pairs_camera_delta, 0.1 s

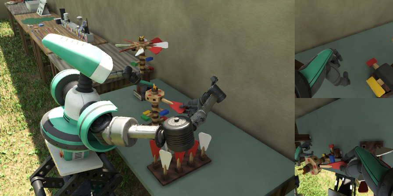R 173 48 1236, -86 8 50, 44 61 66, 0, tips 15 38 124, 23 52 126, 6 52 125, -10 43 56, -22 42 51. L 25 6 1556, 25 96 12, -85 28 -46, 25, tips 16 -19 107, 16 -75 108, 6 -44 74, -10 -41 66, -21 -40 59. Base. Camera 1629, -3 -88 -48

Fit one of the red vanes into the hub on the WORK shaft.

R: position x=-4 y=-1 z=+5 rotation rx=+0.6 ry=+0.4 rz=+0.2 thumb thumb_x=+2 thumb_y=+12 thumb_z=-4 index index_x=-1 index_y=-6 index_z=-3 middle middle_x=+0 middle_y=-5 middle_z=-3 ring ring_x=+0 ring_y=+0 ring_z=+0 little little_x=+1 little_y=-1 little_z=+1 | L: grip=-1 thumb thumb_x=+0 thumb_y=+0 thumb_z=+0 index index_x=+0 index_y=+1 index_z=+0 middle middle_x=+0 middle_y=+0 middle_z=+0 little little_x=+0 little_y=+0 little_z=+0 | base forward=+0 left=+0 turn_left=+0.0
